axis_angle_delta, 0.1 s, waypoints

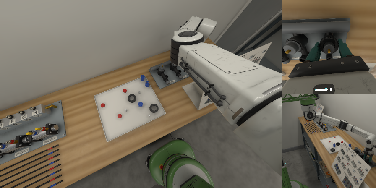R 785 -386 67, 0 0 -100, 10 -100 0, 58. Base. Head -28 68. Camera 493 168 629, 33 -18 -93, -47 -88 0

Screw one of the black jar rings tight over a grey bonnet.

position: -0.1 0.0 0.0; rotation: 0.00 0.00 -1.00 29.0; gripper: 4.8
base: 0.0 0.0 0.0
head: 0.0 -0.1
